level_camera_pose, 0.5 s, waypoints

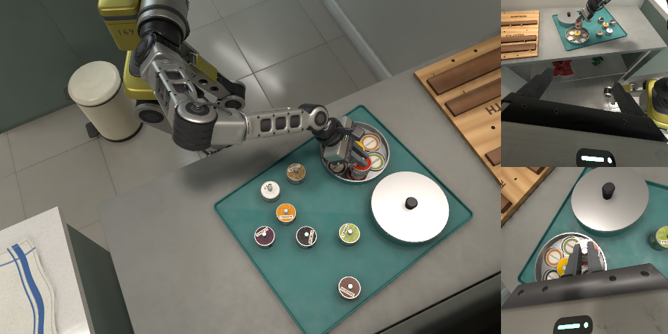R 199 1041 509, 64 74 -18, -27 0 -96, 12. L 29 795 1096, 16 58 -80, -99 13 -10, 110. Camera 1142, -8 90 43, 100 9 0
R550760377564574482473500404012 L507699524516558420401513490110

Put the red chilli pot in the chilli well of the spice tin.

R550770377564574482473500404000
